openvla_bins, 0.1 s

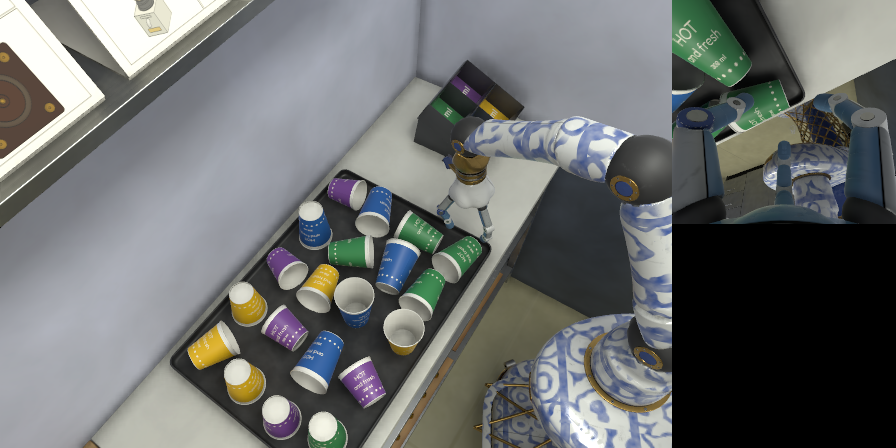R 301 -3 1180, 20 63 75, 97 -4 -23, 76, tips 0 -47 147, 40 23 146, -40 23 146. Base. Camera 1111, -7 -56 -83

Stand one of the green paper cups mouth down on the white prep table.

129 129 130 129 134 135 137 128 128 128 128 128 128 128 128 128 128 128 128
